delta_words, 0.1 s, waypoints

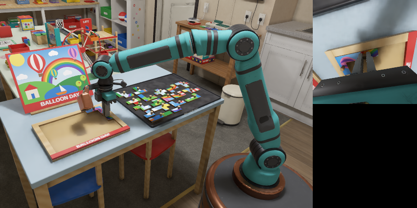R -194 608 938, 0 100 0, 63 0 -78, 11. Camera 1422, 3 50 86, 100 -6 0

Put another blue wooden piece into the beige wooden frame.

R right 0 cw 1 open 7
